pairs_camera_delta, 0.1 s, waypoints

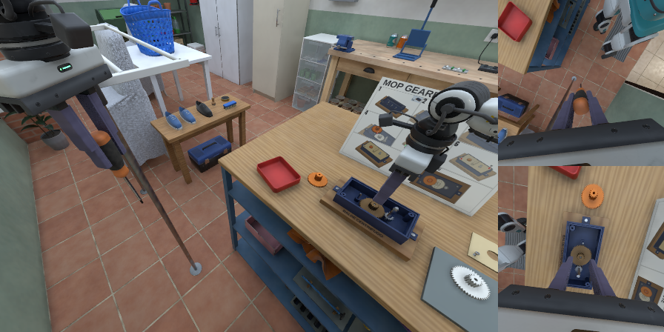R 360 75 510, 0 71 70, 72 -48 49, 41. L -258 -21 353, 0 71 70, -21 68 -70, 29. Camera 1371, 0 -71 -70

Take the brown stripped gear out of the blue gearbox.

R: position x=+0 y=+27 z=+26 rotation rx=+0.0 ry=+0.2 rz=+0.5 | L: position x=+1 y=-1 z=+0 rotation rx=+0.0 ry=-0.3 rz=-0.3 grip=-29
